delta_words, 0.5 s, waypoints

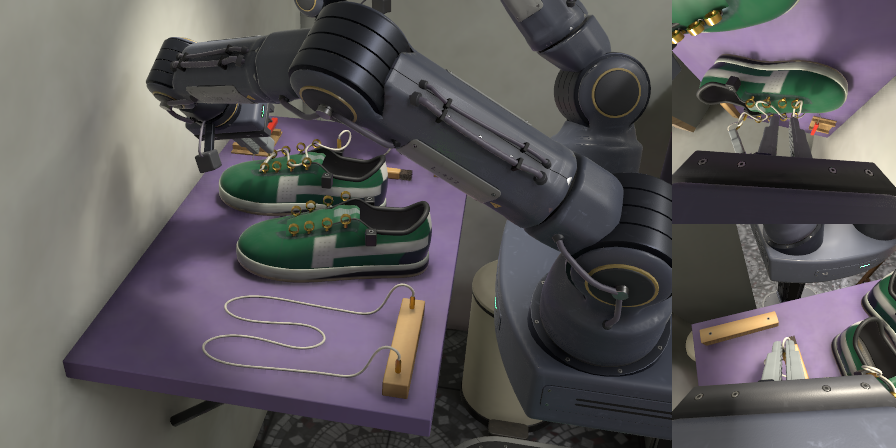R 92 532 1203, 54 74 -39, -45 -14 -88, 5. L -114 519 1037, 35 73 58, -93 21 30, 13. Base. Camera 645, 0 54 84, 100 0 0

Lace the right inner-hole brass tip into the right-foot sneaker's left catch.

R left 100 up 20 near 1 tipaway 2 ccw 40 tipleft 24 close 5 L right 0 tipaway 0 B500499500
